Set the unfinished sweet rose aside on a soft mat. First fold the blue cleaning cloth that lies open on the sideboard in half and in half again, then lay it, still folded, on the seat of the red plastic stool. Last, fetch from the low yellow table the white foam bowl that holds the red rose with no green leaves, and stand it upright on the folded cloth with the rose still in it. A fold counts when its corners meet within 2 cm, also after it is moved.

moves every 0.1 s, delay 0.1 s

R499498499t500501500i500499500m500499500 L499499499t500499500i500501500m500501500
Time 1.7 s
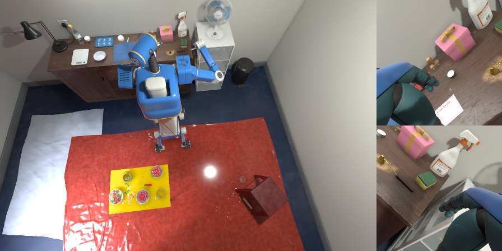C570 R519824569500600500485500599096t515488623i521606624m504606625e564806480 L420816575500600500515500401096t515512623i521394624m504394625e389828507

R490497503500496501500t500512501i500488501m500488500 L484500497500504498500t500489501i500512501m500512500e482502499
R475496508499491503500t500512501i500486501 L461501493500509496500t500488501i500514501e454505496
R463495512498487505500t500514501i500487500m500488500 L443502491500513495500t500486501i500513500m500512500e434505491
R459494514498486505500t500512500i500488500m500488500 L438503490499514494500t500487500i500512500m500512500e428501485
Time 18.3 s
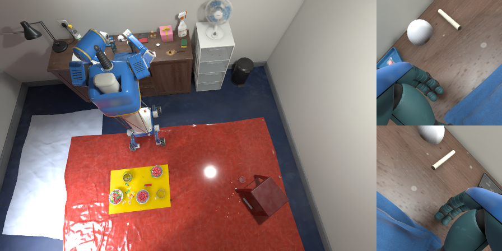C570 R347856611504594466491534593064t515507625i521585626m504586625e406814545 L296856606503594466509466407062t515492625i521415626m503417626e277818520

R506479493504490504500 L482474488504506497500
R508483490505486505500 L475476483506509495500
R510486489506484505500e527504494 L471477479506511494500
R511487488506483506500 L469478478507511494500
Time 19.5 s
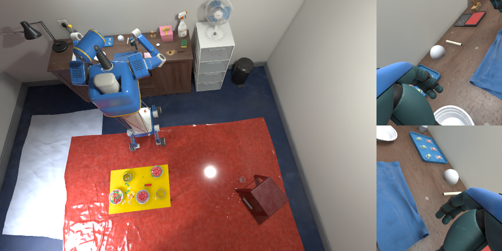C570 R357839601497599488433507574066t515506625i521587626m504587625e432817536 L264829585515598487468493406066t515493624i522413625m504413625e252823500

R507492493503490504500 L482487487504506496500
R503496497 L494494495
hold
hold
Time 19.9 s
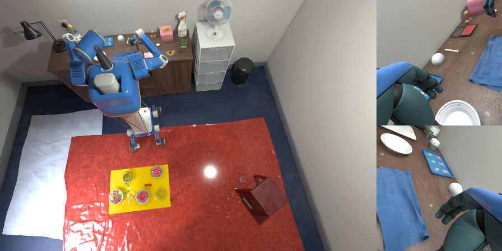C570 R360836598493599492422500563066t515506625i521587626m504587625e437818533 L256824580519598492459500409066t515493624i522413625m504413625e247822497

hold
hold
hold
L501498499
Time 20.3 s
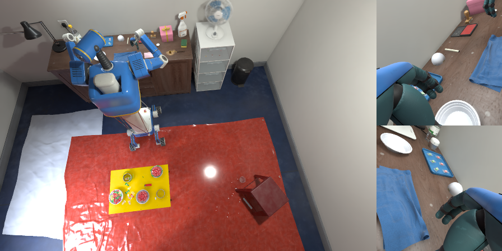C570 R360836598493599492423500563066t515506625i521587626m504587625e437818534 L256824580519598492459500409066t515493624i522413625m504413625e247822497

hold
hold
L516507492499494500500
L531516485498488500500
L539521481498485500500
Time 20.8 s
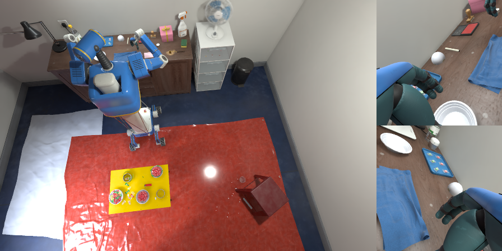C570 R360836598493599491423500563066t515506625i521587626m504587625e437818534 L262827578520598491467498406066t515493624i522413625m504413625e250827493

L539520482498485500500
L539521482498485500500
L538521482497485500500
L538521482497485499500
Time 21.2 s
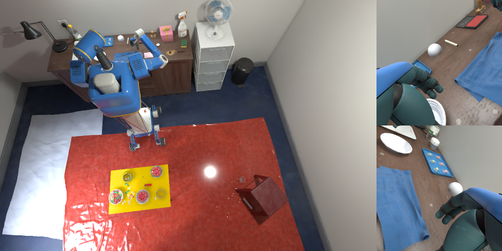C570 R360836598493599492423500563066t515506625i521587626m504587625e437818534 L278836570521598493489495401066t515493624i522413625m504413625e259837484

L538521482498485499500
L538521482498485500500
L537520483497486500500
L534521485497486500500e529513483
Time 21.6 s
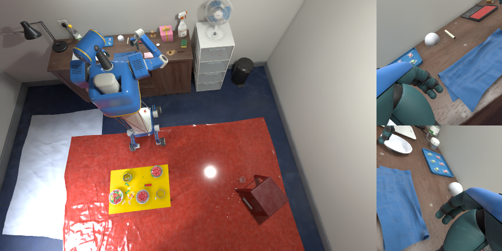C570 R360836598493599492423500563066t515506625i521587626m504587625e437818534 L292844564523597494508492401066t515493624i522413625m504413625e267843478

L529522487498487500500
L522522491499492500500
L515522494e503503487
L508520498e496501490
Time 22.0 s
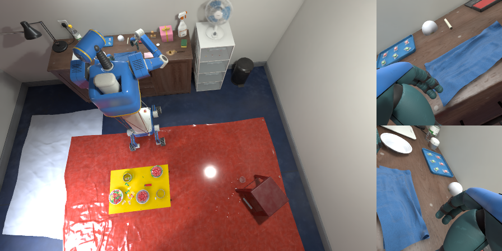C570 R360836598493599492423500563066t515506625i521587626m504587625e437818534 L304854560524597495523490403066t515493624i522413625m504413625e277847471

L503517499
L501513499
L500510499
hold
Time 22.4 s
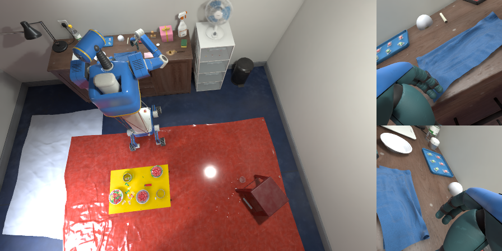C570 R360836598493599492423500563066t515506625i521587626m504587625e437818534 L305861560524597495522490403066t515493624i522413625m504413625e277848467

L500501499
hold
hold
L497500501500502500500m500499500
L495499504500503500500
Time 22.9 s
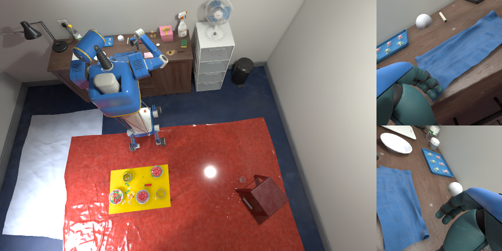C570 R360836598493599492423500563066t515506625i521587626m504587625e437818534 L305862560524597495522490403066t515493624i522413625m504413625e277848466

L494499505500503500500
L494499505500503499500
L494499505500503499500
L494499505500503500500
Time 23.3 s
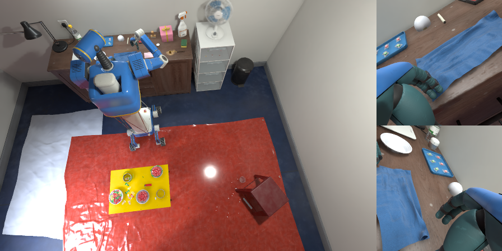C570 R360836598493599492423500563066t515506625i521587626m504587625e437818534 L303862562524597494517490402066t515494624i522413625m504413625e275847468

L494499505500504500500m500498501
L494499504500504500500
L495499505500503500500
L495500505500503500500
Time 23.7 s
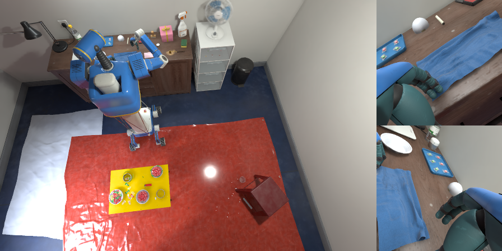C570 R360836598493599492423500563066t515506625i521587626m504587625e437818534 L300862564523597493512490401066t515494624i522413625m504413626e272846470

L494500505500503500500
L494500504500504500500
L494500504499504500500m499498500
L494500504499503500500
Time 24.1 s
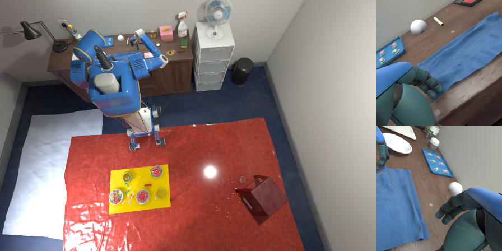C570 R360836598493599492423500563066t515506625i521587626m504587625e437818534 L298862567523597492507490401066t515494624i522413625m505413626e270845472

L496500503
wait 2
L500500499500500500500
hold
R491502495501496499500
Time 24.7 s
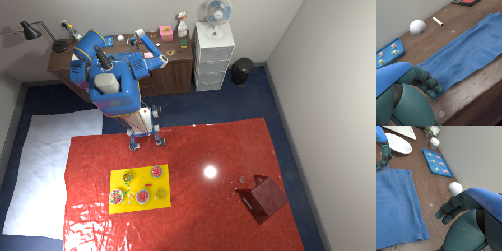C570 R360836598493599492423500563066t515506625i521587626m504587625e437818534 L297862568523597491505490401066t515494624i522413625m504413625e269844473

R476508487502490499500
R463513481503486499500
R459514479503485499500
R460514479503485499500 Lm500497500
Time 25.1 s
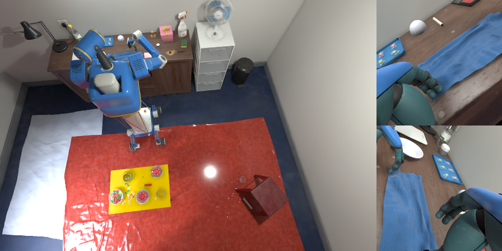C570 R352840594495600493416499554066t515506625i521587626m504587625e433819534 L297862568522597491505490401066t515494624i522413625m504413625e269844473

R460514479503485499500
R460514480503485499500
R460514479503484499500
R463514481503485499500
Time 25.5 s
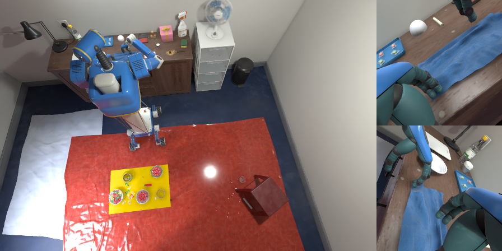C570 R335846586498600497406499534066t515506625i521587626m504587625e424821536 L297862568522597491505490401067t515494624i522413625m504412625e269844473

R468516484502488499500
R476518490502492500500 Lm500499501
R485521496501496500500
R491521501
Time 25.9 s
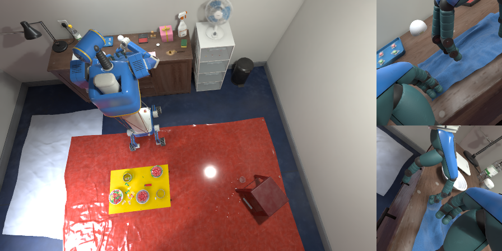C570 R322853579500600500401500517066t515506625i521587626m504587625e415823537 L297862568523597491505490401067t515494624i522413625m504412625e269844473

R493518503
R494513505
R494507507
R494502509
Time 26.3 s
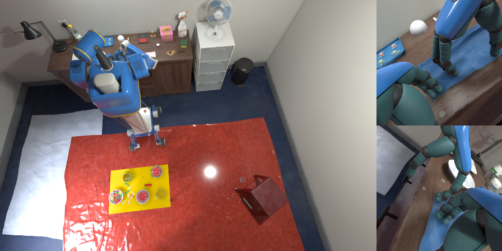C570 R318861580500600500401500516066t515506625i521587626m504587625e411824536 L297862568522597491505490401067t515494624i522413625m504412625e269844473

R493499510
R493498510
R493499510
R493499510 Lm499499500
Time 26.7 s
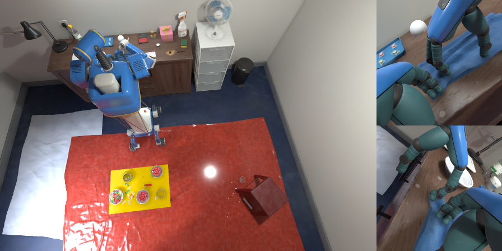C570 R315862585500600500401500516066t515506625i521587626m504587625e407823538 L297862568523597491505490401067t515494624i522413625m504412625e269844473

R492498509
R492499508
R491499508 Lm499500501
R491498508
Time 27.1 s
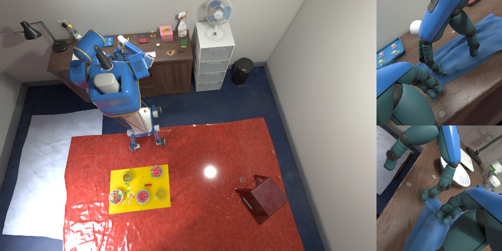C570 R312862589500600500401500516066t515506625i521587626m504587625e403821540 L297862568523597491505490401067t515494624i522413625m504412625e269844473

R491498508
R493498506
R496499502
Lm500499500
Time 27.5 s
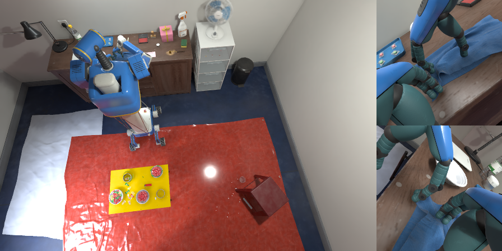C570 R308862592500600500401500516066t515506625i521587626m504587625e398818542 L297862568523597492505490401066t515494624i522413625m504413626e269844473

hold
hold
R503488500
R507478500
R515472500 Lm500500499
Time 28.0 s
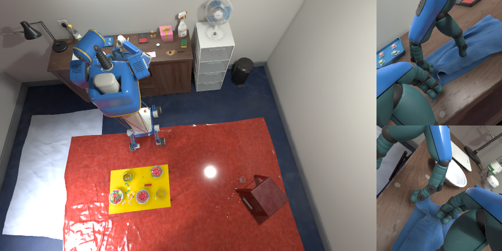C570 R308861592500600500401500516066t515506625i521587626m504587625e398818542 L297862568523597491505490401066t515494624i522413625m504412625e269844473

R522472499 Lm500500499
R531473499 Lm499500500
R537475500499501500500 L501499499m500500501
R542479502498507501500
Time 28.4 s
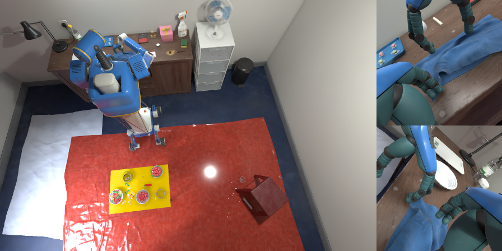C570 R317850592500600500401500516066t515506625i521587626m504587625e406816544 L297862568523597491505490401066t515494624i522413625m504412624e269844473

R544482504497513501500
R545485505497516501500
R546487506497518501500
R546489507496519501500
